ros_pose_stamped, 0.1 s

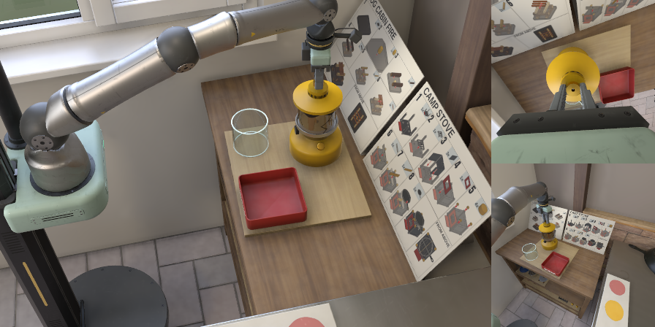R 728 61 1071, 0 0 -100, -22 -97 0, 26. Base. Camera 329 -1199 2209, 10 66 -74, 98 -20 -5
pose: {position: {x: 0.7282, y: 0.0614, z: 1.0714}, orientation: {x: 0.994, y: -0.113, z: 0.002, w: 0.001}}
gripper: {position: 0.0264}
base: {forward: 0.0000, left: 0.0000, turn_left: 0.000}

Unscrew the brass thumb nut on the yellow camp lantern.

pose: {position: {x: 0.7282, y: 0.0614, z: 1.0704}, orientation: {x: 0.994, y: -0.114, z: 0.002, w: 0.001}}
gripper: {position: 0.0414}
base: {forward: 0.0000, left: -0.0001, turn_left: 0.000}
